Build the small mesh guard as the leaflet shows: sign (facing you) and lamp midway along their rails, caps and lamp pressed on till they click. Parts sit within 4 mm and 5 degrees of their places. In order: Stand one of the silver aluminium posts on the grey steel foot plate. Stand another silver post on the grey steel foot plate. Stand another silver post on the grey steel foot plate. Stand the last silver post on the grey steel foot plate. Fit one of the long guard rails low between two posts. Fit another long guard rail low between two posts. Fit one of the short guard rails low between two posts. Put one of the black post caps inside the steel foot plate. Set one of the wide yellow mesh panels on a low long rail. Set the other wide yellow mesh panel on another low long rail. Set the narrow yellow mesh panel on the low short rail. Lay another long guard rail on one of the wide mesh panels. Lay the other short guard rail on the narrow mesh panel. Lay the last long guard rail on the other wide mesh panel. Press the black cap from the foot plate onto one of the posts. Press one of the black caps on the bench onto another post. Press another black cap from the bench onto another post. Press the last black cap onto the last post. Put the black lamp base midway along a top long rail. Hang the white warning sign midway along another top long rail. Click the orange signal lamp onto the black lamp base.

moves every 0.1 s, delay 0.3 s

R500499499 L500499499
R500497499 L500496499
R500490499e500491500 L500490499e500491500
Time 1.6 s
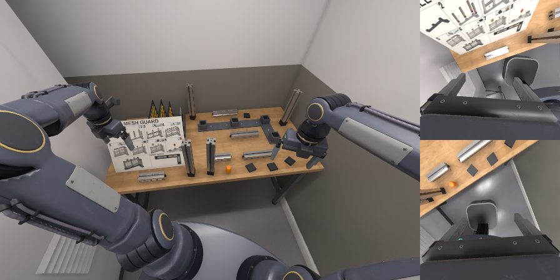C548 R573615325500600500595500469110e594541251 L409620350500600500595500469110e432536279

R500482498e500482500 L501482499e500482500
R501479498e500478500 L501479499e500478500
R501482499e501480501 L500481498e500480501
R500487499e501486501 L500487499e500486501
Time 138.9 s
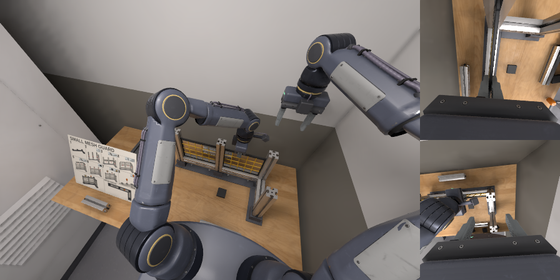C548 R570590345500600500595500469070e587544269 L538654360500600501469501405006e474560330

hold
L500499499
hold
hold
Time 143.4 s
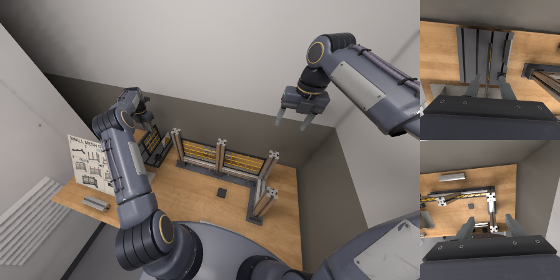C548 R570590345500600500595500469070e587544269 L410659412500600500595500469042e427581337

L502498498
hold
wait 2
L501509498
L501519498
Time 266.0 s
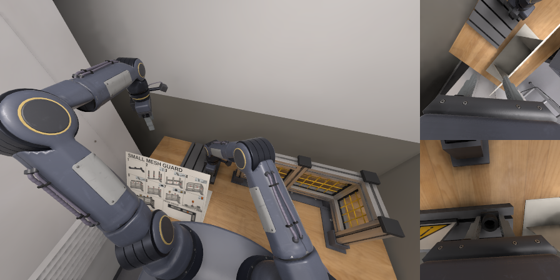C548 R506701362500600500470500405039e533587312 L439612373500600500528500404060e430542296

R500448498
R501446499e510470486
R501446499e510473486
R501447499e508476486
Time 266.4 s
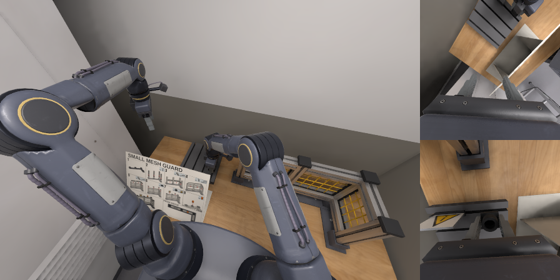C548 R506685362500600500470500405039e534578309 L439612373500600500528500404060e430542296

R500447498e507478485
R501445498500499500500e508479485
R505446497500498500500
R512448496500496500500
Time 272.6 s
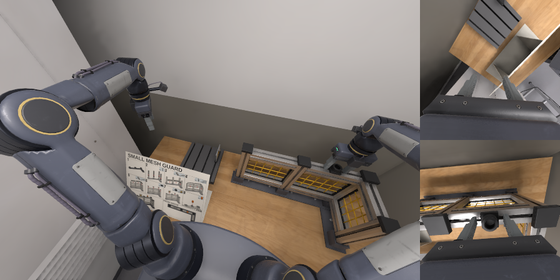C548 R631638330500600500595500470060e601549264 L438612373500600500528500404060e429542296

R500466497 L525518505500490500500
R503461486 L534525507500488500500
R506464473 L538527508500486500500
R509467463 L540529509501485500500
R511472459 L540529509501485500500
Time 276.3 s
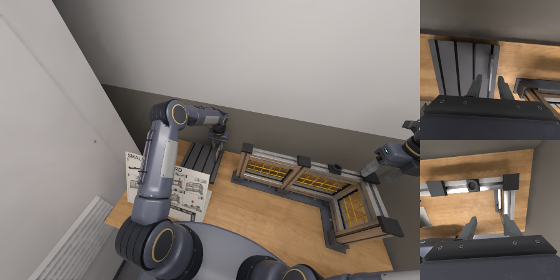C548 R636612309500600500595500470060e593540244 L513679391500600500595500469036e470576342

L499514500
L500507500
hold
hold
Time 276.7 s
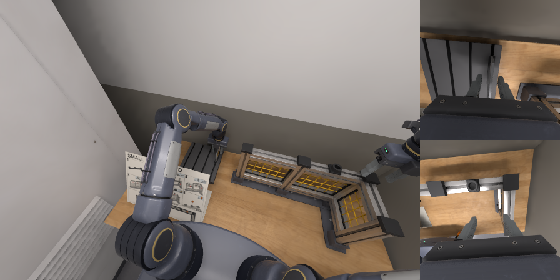C548 R636612309500600500595500470060e593540243 L514688391500600500595500469036e472582344

L499499499500500500464
hold
hold
hold
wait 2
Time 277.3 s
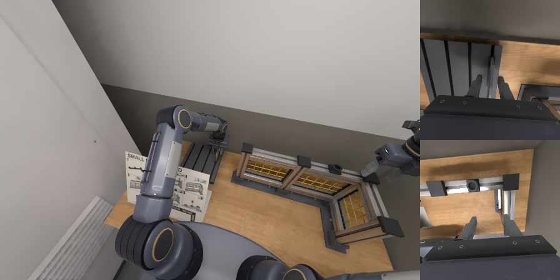C548 R636612309500600500595500470060e593540243 L514689391500600500595500469036e472583345

hold
hold
hold
hold
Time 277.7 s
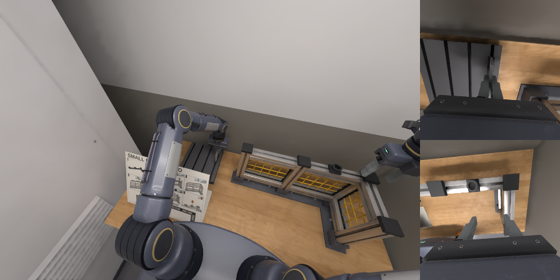C548 R636612309500600500595500470060e593540243 L514689391500600500595500469004e472583345

L499483499
L502466498500502500500
L511458495500507500500
L521458492500512500500
L527462490500516500500
L530466489500518500500
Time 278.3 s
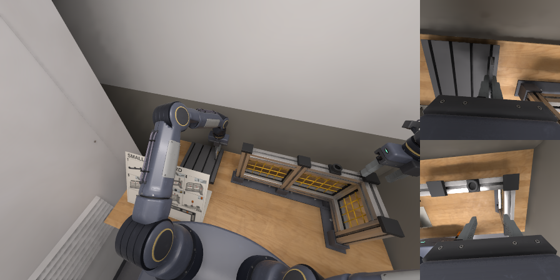C548 R636612309500600500595500470060e593540243 L515680391500600500594500467004e471579343

L529468489500518500500
L529468489500518500500
L529468489500517500500
L529468489500517500500
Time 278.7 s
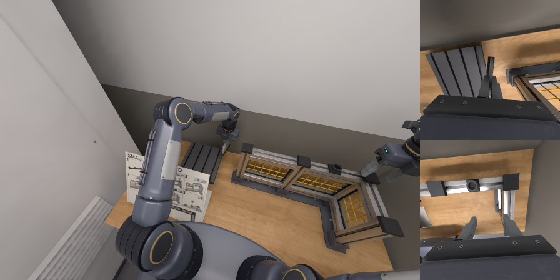C548 R636612309500600500595500470060e593540243 L527664387500600500583500445004e474572339

L529468489500518500500
L529469489500518500500
L530468489500518500500
L529467489500518500500
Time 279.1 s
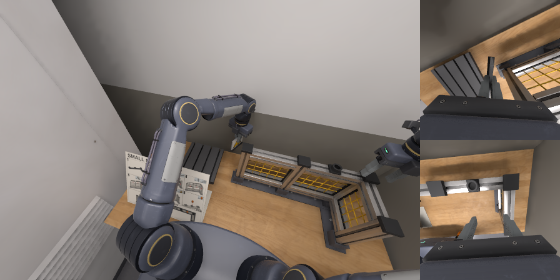C548 R636612309500600500595500470060e593540244 L540650382500600500566500425004e480569335

L527468488500517500500
L527468486500518499500
L525469485500518499500
L524470484500518500500
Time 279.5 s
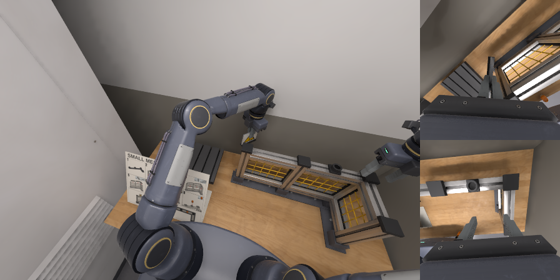C548 R636612309500600500595500470060e593540243 L553636377500600500543500409004e489569332

L522470481500517500500
L519471479501517500500
L515470476501518500500
L513472473500518500500
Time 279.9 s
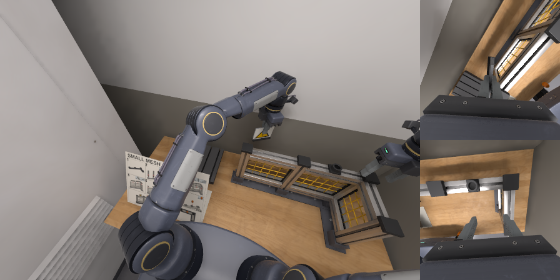C548 R636612309500600500595500470060e593540244 L565623371500600500516500401004e498570328

L508475470500517500500
L505480467500517500500
L502501470500515500500e488488499
L501523476499511500500
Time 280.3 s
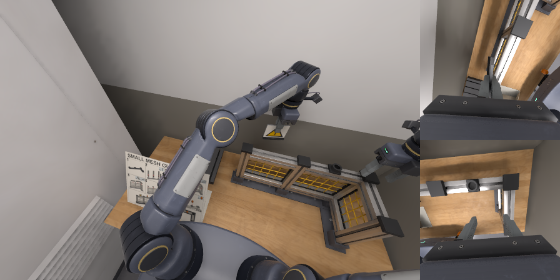C548 R636612309500600500595500470060e593540244 L572611360500600500489500401004e505569322

L499531487499506500500
L499526495
L498516498
hold
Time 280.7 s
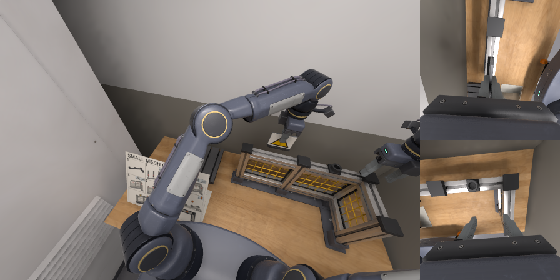C548 R636612309500600500595500470060e593540244 L573614349499600500470500405004e501563320

hold
hold
hold
hold
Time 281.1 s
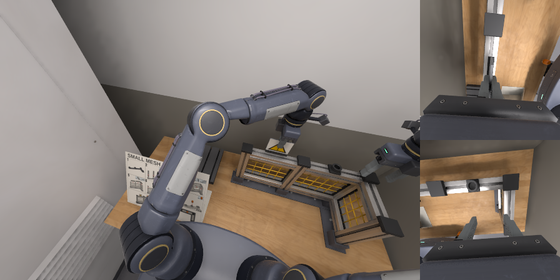C548 R636612309500600500595500470060e593540244 L573620348500600500469500405004e499564322

hold
L499503499
L499508500500500499500
L498510500
L498509500
L499509500
L499510500
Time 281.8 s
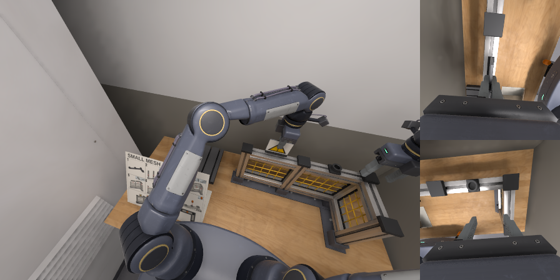C548 R636612309500600500595500470060e593540244 L573622348500600500469500405004e499564322

L498506499
hold
hold
hold
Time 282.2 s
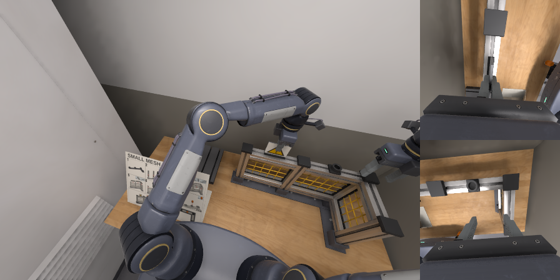C548 R636612309500600500595500470060e593540244 L573627349500600500469500405004e499565323

L498501500500500500526
hold
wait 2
L499499499
hold
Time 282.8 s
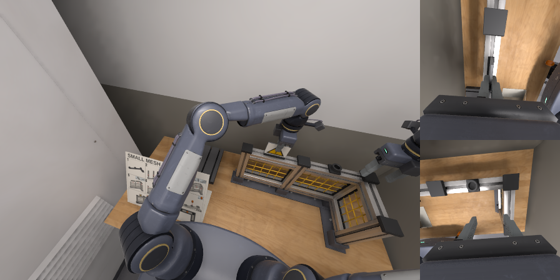C548 R636612309500600500595500470060e593540244 L573627349500600500469500405004e499565323

hold
hold
L499488500
L499477499
L498469499
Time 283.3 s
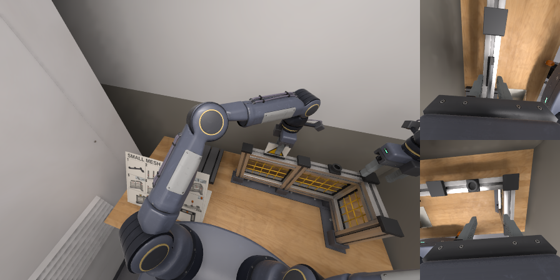C548 R636612309500600500595500470060e593540244 L573627349500600500469500405030e499565323

L498468499
L498473499
L499480499
L499489499
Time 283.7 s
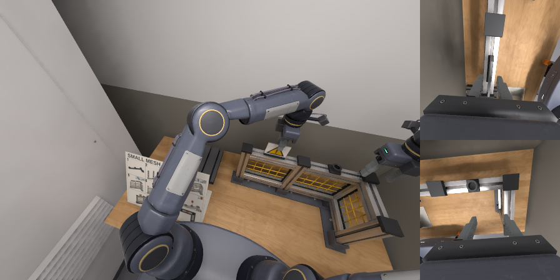C548 R636612309500600500595500470060e593540244 L573619349500600500469500405030e499563321

hold
hold
hold
hold
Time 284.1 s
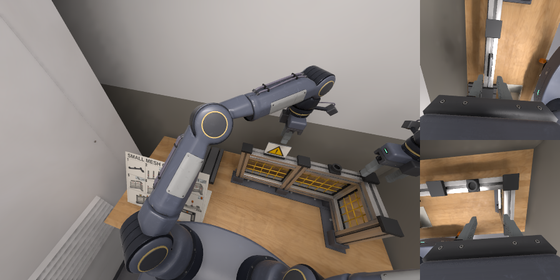C548 R636612309500600500595500470060e593540244 L573610349500600500469500405030e501562319

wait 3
B497499500
B487497500
L498499498 B473495500
B461493500
B450491500
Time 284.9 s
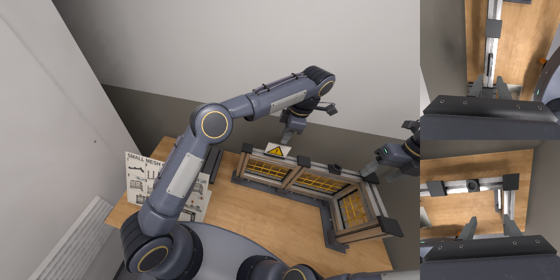C548 R636612309500600500595500470060e593540243 L573610348500600500469500405030e501562319

B445489500
B443489500
B443489500
B448490500
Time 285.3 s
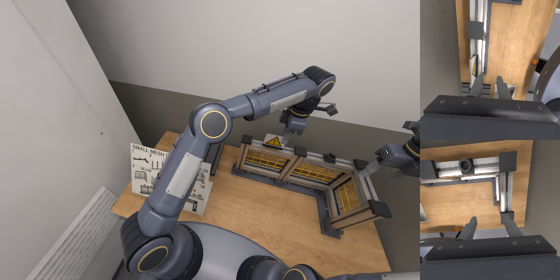C548 R636612308500600500595500470060e593539243 L573610348500600500469500405030e501562319

B458492500
B469494500
B482496500
hold
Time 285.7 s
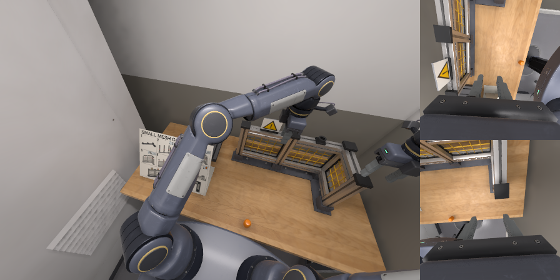C548 R636612309500600500595500470060e593540245 L573610349500600500469500405030e501562320

hold
hold
hold
hold
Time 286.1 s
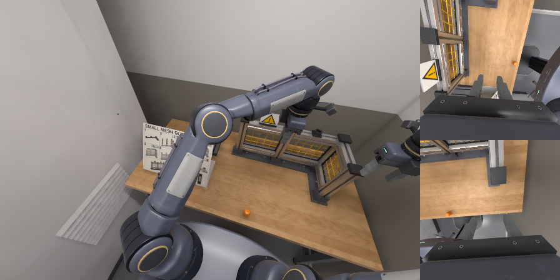C548 R636612309500600500595500470060e593540245 L573610349500600500469500405030e501562320

L493511490500499500530
L487526481
R498499500 L483534474500499500500
L482536471500498499500
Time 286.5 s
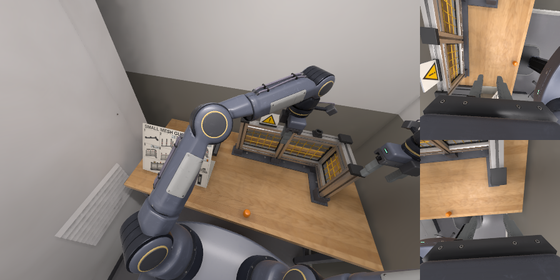C548 R636612309500600500595500470060e593540244 L573610349500600500469500405030e501562319

L481538470
L481538471500498500500
L481539470
L481539470500498500500
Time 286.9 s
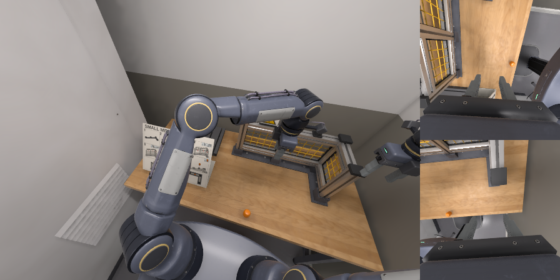C548 R636612309500600500595500470060e593540244 L567624339500600500472500404048e491557320

L482538470
L482539470499498500500
L481539471
L482539471500499500500e508504501
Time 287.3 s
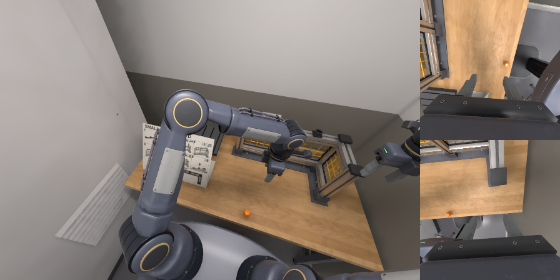C548 R636612309500600500595500470060e593540244 L560640328500600501474501404060e487554319

L484541474500499500500
L486544478500498500500
L490546484
L493547489
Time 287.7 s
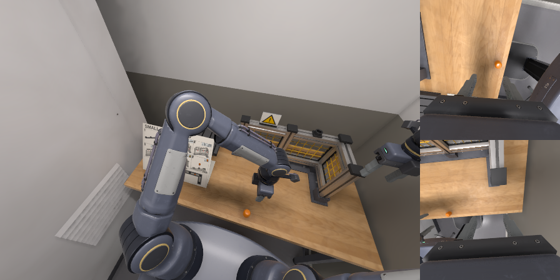C548 R636612309500600500595500470060e593540244 L552659313500600500476500403060e489554319

L495540494
L497529497
L499514499
hold
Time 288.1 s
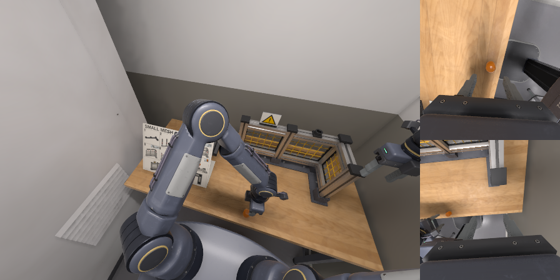C548 R636612309500600500595500470060e593540244 L548680306500600500478500402060e500561319

L499499500
hold
hold
hold
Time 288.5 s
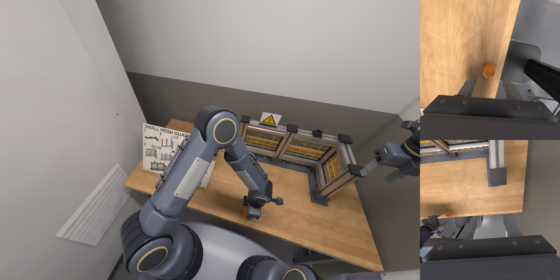C548 R636612309500600500595500470060e593540244 L547688306500600500478500402060e505565319

hold
L499511501
L499523502
L499529501
L499528500
L499523499
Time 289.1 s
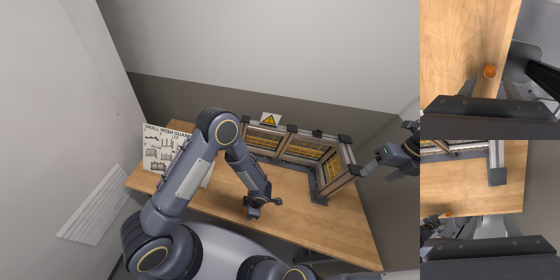C548 R636612309500600500595500470060e593540244 L547691306500600500478500402060e506566319

L499516500
L499509499
L499503500
hold
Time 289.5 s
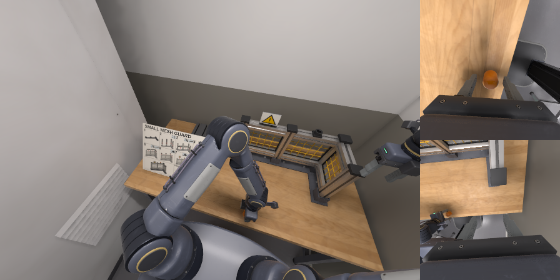C548 R636612309500600500595500470060e593540244 L547703306500600500478500402060e513574319

L499499499500500500460
L499499499500500500460
L499499499500500500460
hold
L499499500500500499460
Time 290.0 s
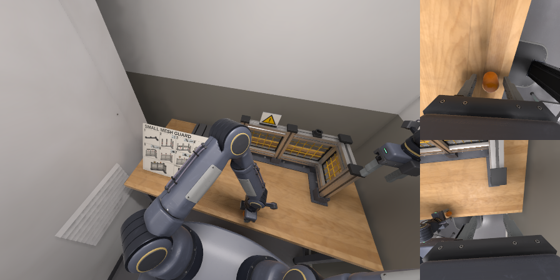C548 R636612309500600500595500470060e593540244 L547704306500600500478500402060e514576319

L499500500500500499464
hold
hold
hold
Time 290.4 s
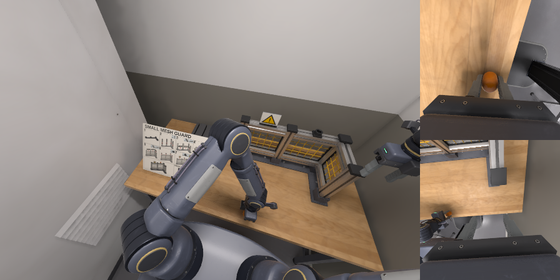C548 R636612309500600500595500470060e593540244 L547704307500600500478500402033e514576319

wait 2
R486499503 L499487499
R474499507 L499475499
R465498510 L498472500
R463498511 L499478499
R469499509 L499487499
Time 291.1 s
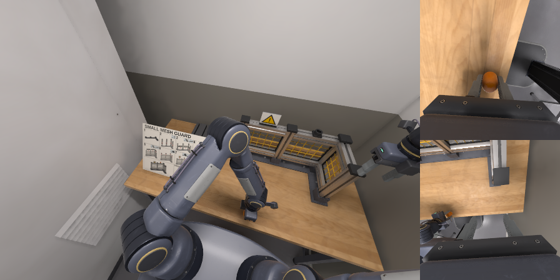C548 R632613310500600500595500470060e592540244 L547701306501600500478500402033e513574319

R476500506 Le496500503
R487499503
hold
hold
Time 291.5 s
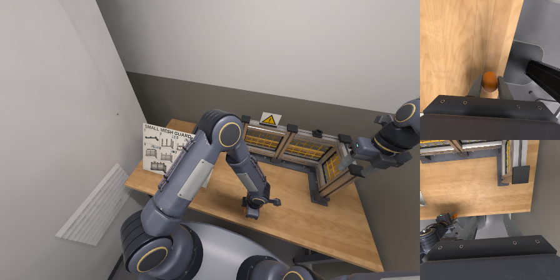C548 R619612315500600500595500470060e590538243 L547693306500600500478500402033e508568319

hold
hold
hold
R497499499
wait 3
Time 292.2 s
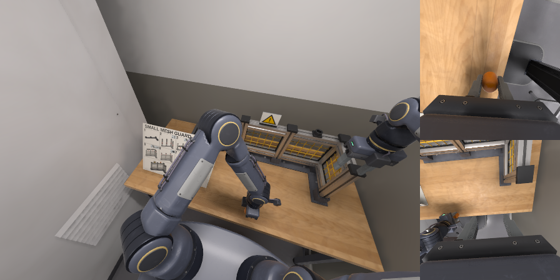C548 R617612315500600500595500470060e590538243 L547693306500600500478500402033e507568320

B502498500
B507492500
R500500500 B513483500
B520474500
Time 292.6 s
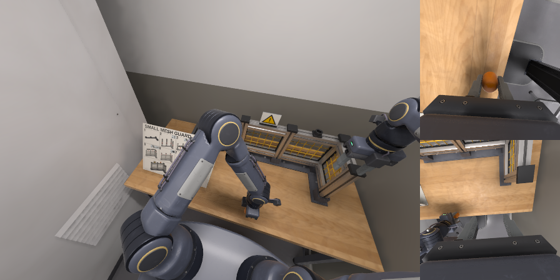C548 R616612315500600500595500470060e590538243 L547693306500600500478500402033e507568320

B527466500
L501500500500500501500 B532461500
B537455501
B539451501
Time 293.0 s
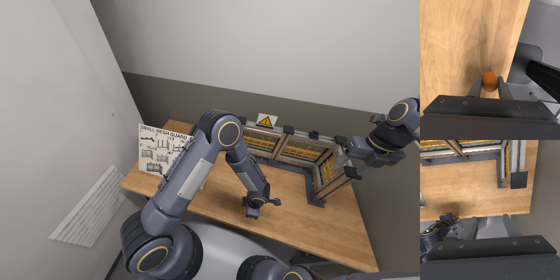C548 R617612316500600500595500470060e591538243 L548693307501600500478500402033e508568320

B540450500
B541450500
B539452500
B538453500
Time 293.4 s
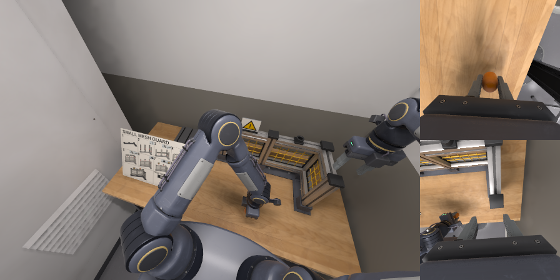C548 R617612315500600500595500470060e590538243 L547693307500600500478500402033e508568320

B533459500
B528465500
B523471500
L499499499 B516480500
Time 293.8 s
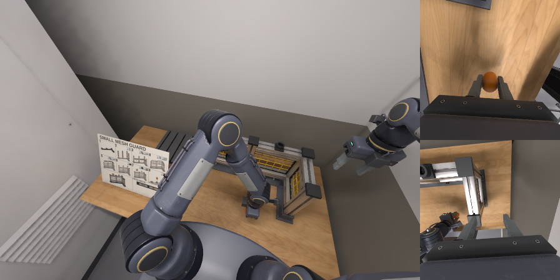C548 R616612315500600500595500470060e590538242 L547693306500600500478500402033e507568320

B509489500
hold
hold
hold
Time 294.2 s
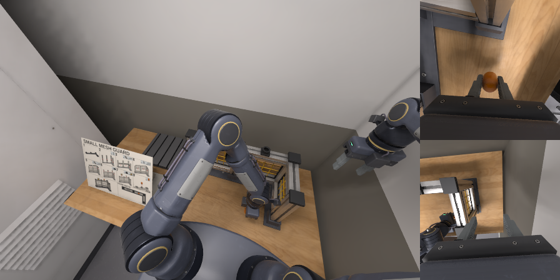C548 R616613315500600500595500470060e589538242 L546693306500600500478500402033e506568319

hold
R500500500 L500482500
L499463500
L498452499
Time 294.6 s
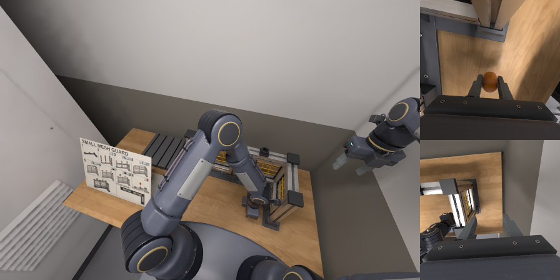C548 R616612315500600500595500470060e590538243 L547693306500600500478500402033e508568320

L499450499
L500446500
L500447501
L500446504
